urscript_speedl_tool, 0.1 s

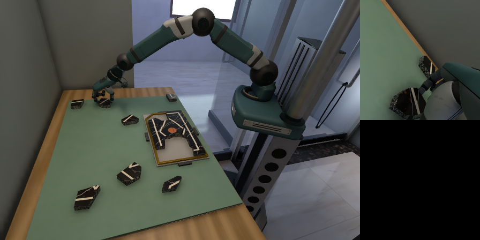R -323 481 817, -4 98 19, -98 0 -22, 29, tips 15 17 124, 15 77 125, 7 44 68. Base. Camera 515, 6 56 83, 99 -11 0

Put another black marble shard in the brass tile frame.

speedl(in_tool([-0.001, 0.004, -0.002, 0.08, 0.43, 0.55]), a=5)
rq_move(218)
set_thumb([0.000, 0.000, 0.000])
set_index([0.000, 0.000, 0.000])
set_middle([0.000, 0.000, -0.014])
set_base([0.000, 0.000, 0.00])
